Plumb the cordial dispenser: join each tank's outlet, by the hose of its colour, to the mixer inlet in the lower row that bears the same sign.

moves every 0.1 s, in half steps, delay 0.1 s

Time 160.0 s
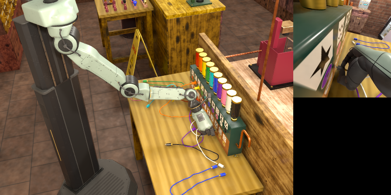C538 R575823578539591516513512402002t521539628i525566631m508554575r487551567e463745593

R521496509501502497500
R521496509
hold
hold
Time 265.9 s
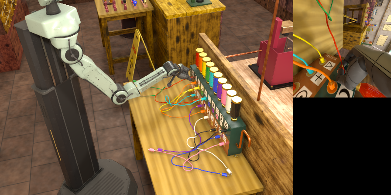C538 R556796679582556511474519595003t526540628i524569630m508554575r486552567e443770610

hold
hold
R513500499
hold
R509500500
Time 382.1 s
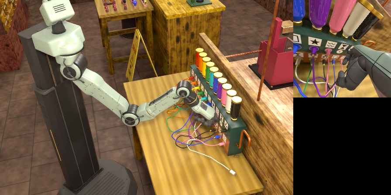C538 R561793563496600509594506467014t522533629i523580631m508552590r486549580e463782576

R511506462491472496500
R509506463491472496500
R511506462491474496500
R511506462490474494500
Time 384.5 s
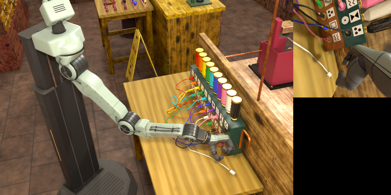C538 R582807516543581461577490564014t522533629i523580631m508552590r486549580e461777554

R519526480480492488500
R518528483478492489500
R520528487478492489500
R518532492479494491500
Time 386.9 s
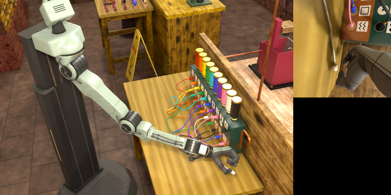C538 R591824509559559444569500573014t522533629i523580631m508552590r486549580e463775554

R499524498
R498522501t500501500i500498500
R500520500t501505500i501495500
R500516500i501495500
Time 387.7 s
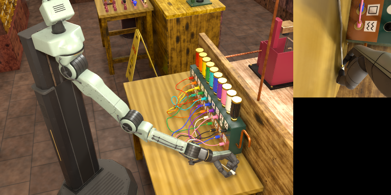C538 R592830508559558444569500573005t522538629i524573631m508552590r486549580e464773553

Rt500502500i500494500
Rt500499500i500499499
Rt501507496i502492495m500500498r500500498
Rt502515492i503485491m500499496r500500496
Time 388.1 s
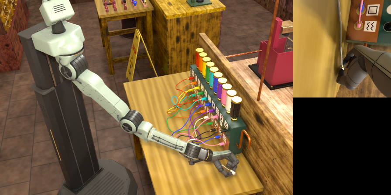C538 R592830508559558444569500573004t522538629i524571631m508552590r486549580e464773553

Rt503520489i504481488
Rm500500496r500500496
Rt503521489i504480489m500500496r500500497
Rm500500496r500500497
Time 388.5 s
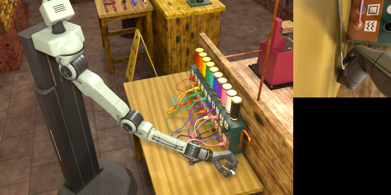C538 R591830508559558444569500573002t522540628i524569630m508552585r486549575e464773553

R498502501m500500496r500501497
R494486501
R489466504499500503500m500500496r500501497
R479446507497494504500t502518491i503484490r500501497
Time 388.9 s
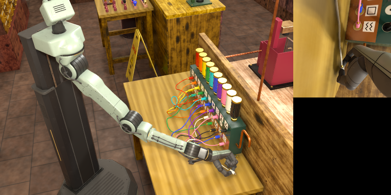C538 R591828509559559445569500573002t522540629i525569631m508552580r486550571e463774554

R468436513496486505500t502514493i502487493m500500496r500501497
R460430518492476507500t503516492i503485491m500501498r500501498
R456426524489470509500t503518490i504483490r500501498
R458426535487468510500t503520489i504481488m500502499r500501499
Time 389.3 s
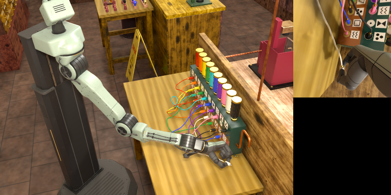C538 R583813512563559450558507581002t522540629i524569631m508552576r486551568e457780555

R460430548487468510500t503521488
R466436558486468508500
R472442568486466508500
R478450574486466508500
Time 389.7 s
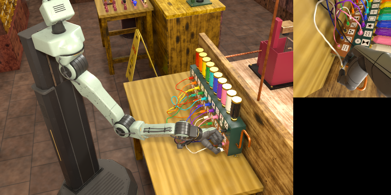C538 R575798524571558460536519591002t521540628i525569631m508554575r486552567e455783556

R481456580485466506500
R486466586484466504500
R492476592484468504500
R500492594486468503500
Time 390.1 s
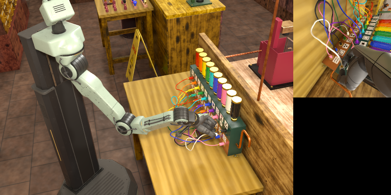C538 R571790542578556471512532594002t521540628i525569631m508554575r486552567e456783561

R506506593485466502500
R516520578485466502500
R523530558487468501500
R521532534488472500500
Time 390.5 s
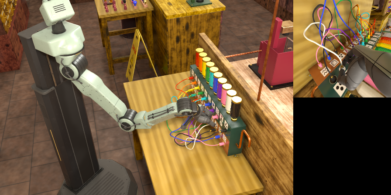C538 R574792561582554485488543590002t521540628i525569631m508554575r486552567e459783567

R518526515490480499500
R510516506495488498500t504521489i504479487
R504506503t503517492i503483490m500501499r500501499
R502502499t502513494i502487493
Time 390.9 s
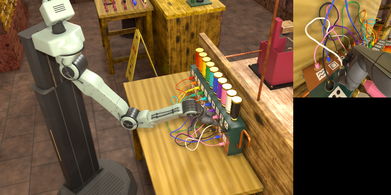C538 R577797565584553493477548585002t521540629i525569631m508554575r486552567e462781568

Rt502512495i502488494
R501500502t502511495
Rm500499501r500499501
Rt503513494
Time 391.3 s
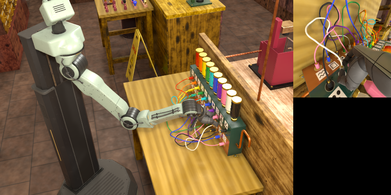C538 R577797565584553493477548585003t521540629i524569631m508555574r486553566e462781568

R503500501t503515493i503485492
R507500501498502501500t503518492i503483490
R512498500498504501500t504520490i504481488
R512498500t504522489i504479487
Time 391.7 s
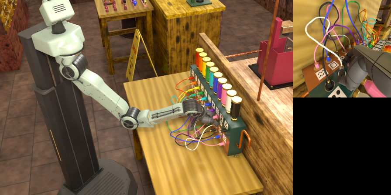C538 R578796565584553492477548584002t521540629i526568632m508554575r486552567e463780569

R510502501t504523487i502478485
R510498501
R511498503
R511498503501498497500i504477485
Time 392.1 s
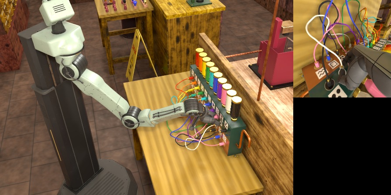C538 R579797565584554492477549584002t520540629i525569632m508554575r486552567e464779569

R511498503501494497500
R513498502503494496500
R514498504503496496500
R514498504501498497500
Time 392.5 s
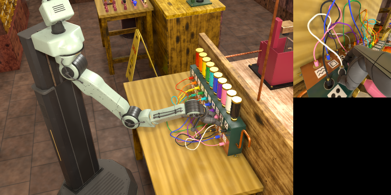C538 R580796566585552496474548584002t521540629i525569632m508554575r486552567e465778568

R515500506501498497500
R517500506501498497500
R519500505501498497500
R522500506500496496500
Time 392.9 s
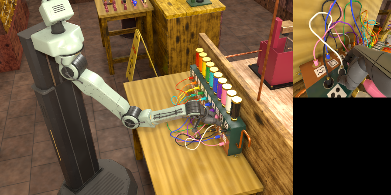C538 R580796566586551498473548583002t522540629i525569632m508554575r486552567e465778567

R524500505
hold
hold
hold
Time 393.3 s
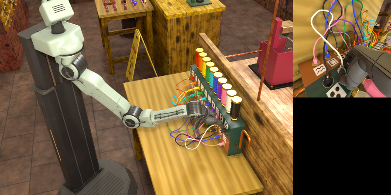C538 R582796566587550500472549583002t522540628i525569632m508554575r486552567e466777567

R506500503
R498500501t503523488i504478485
R498500501t503517492i503484490m500499503r500499503
R498500501t501505497i500498496m500498508r500499506
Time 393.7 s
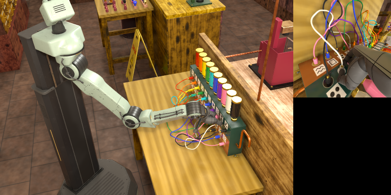C538 R582796566587550500472549583002t521540629i525569632m508554575r486552567e465778567

Rt501496500i499507498m500500510r500497511
Rt501495501i499509499m500501509
Rt501495501i499509500m500500506r500499506
Ri499507500m500499505
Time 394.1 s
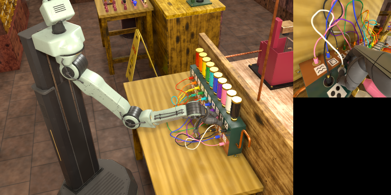C538 R582796565587550500473549583008t522537629i524574630m508553586r486548578e465778567

Ri499506500m499500504r500500501
Rt500500499m499501503
R497502506m499502503
hold
Ri499503501m500502502
R496504509
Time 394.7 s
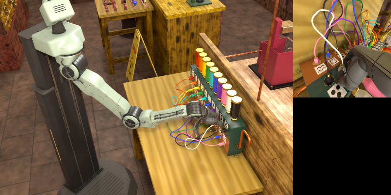C538 R582796565587550500473549583011t522535628i523578630m508552590r486548580e465777567

R495500507t500498500i499504501
R491480508
R486456508
R480432502m500501500
R475410496t500498500i499505500m500499498
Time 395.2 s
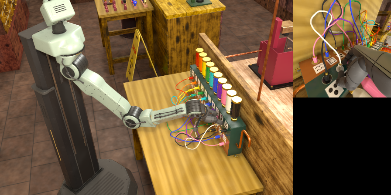C538 R581792566587550499472549583014t522534628i523580631m508553592r486548580e466777567

R470404487t500495500
R462406482i500501499
R445422476
R429444467
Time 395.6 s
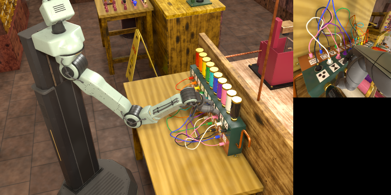C538 R574772564587550500472549583020t522530628i522585631m508552590r486548580e468774564

R419490465
R419534465
R430556473
R444558481
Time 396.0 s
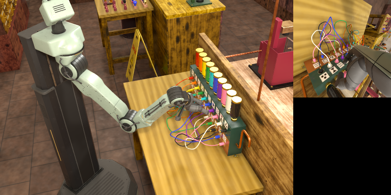C538 R557768557587549499473549583020t522529628i523584630m508552590r486548580e460780560

R459548489
R473534492
R486518496
R495508498
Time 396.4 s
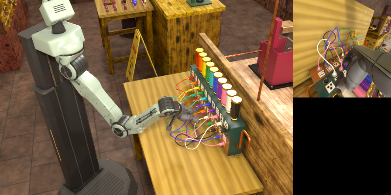C538 R548779554587549500473549583020t522529628i523584630m508552590r486548580e450787560

hold
hold
hold
hold
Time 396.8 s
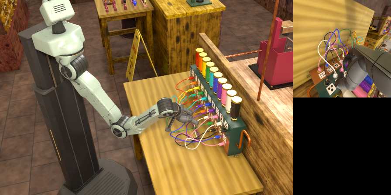C538 R547780553587550500472549583020t522529628i523584630m508552590r486548580e450788561

hold
hold
hold
hold
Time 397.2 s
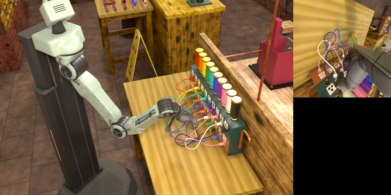C538 R547780553587550500472549583020t522529628i523584630m508552590r486548580e450788561

hold
hold
hold
hold
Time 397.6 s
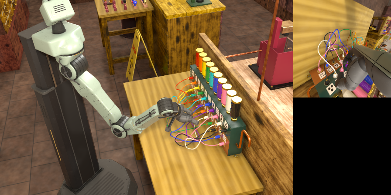C538 R547780553587550500472549583020t522529628i523584630m508552590r486548580e450788561

done
